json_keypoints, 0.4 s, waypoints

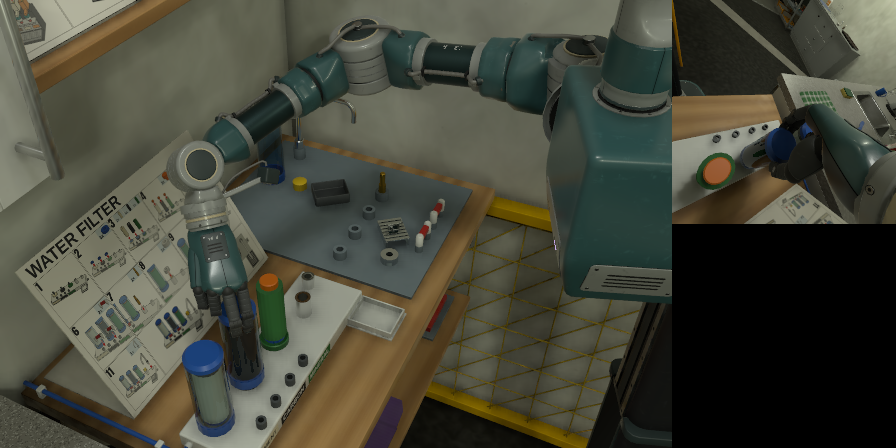R 532 -1 189, 0 -1 -100, -42 91 -1, 51, tips 15 14 124, 24 81 125, 6 80 125, -10 40 63, -21 39 57. Base. Camera 282 708 962, 10 -76 -64, -99 -12 -2
{"arm": {"points": [532.4, -0.2, 308.9, 546.8, -33.5, 189.1, 516.8, 31.2, 188.7], "thumb": [14.6, 14.1, 124.1], "index": [23.5, 80.7, 125.1], "middle": [6.5, 80.1, 124.9], "ring": [-9.7, 40.0, 63.3], "little": [-21.3, 39.1, 57.3]}, "base": [0.0, 0.0, 0.000]}

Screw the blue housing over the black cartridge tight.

{"arm": {"points": [532.0, -1.1, 309.6, 524.4, -28.3, 189.7, 538.5, 25.5, 189.5], "thumb": [16.6, 35.1, 121.1], "index": [22.5, 69.7, 124.1], "middle": [5.5, 69.1, 122.9], "ring": [-9.6, 40.0, 58.7], "little": [-20.3, 40.1, 54.3]}}
